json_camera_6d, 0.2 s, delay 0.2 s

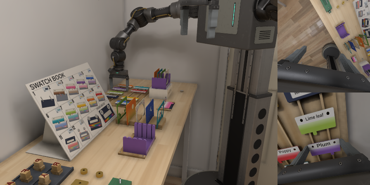R -126 -29 1654, 1 95 30, -94 -9 32, 100. L 166 -172 728, 0 95 30, -44 -27 86, 110. Base. Camera 494, 0 -95 -30
{"right": {"position": [-0.126, -0.029, 1.654], "rotation": [-0.333, 0.287, -0.898, -0.943, -0.094, 0.319], "gripper": 0.100}, "left": {"position": [0.166, -0.172, 0.728], "rotation": [-0.899, 0.133, -0.418, -0.438, -0.270, 0.857], "gripper": 0.110}, "base": [0.000, 0.000, 0.000]}

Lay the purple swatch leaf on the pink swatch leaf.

{"right": {"position": [-0.123, -0.037, 1.645], "rotation": [-0.341, 0.284, -0.896, -0.940, -0.104, 0.325], "gripper": 0.097}, "left": {"position": [0.166, -0.172, 0.728], "rotation": [-0.899, 0.133, -0.417, -0.438, -0.271, 0.857], "gripper": 0.110}, "base": [0.000, 0.000, 0.000]}
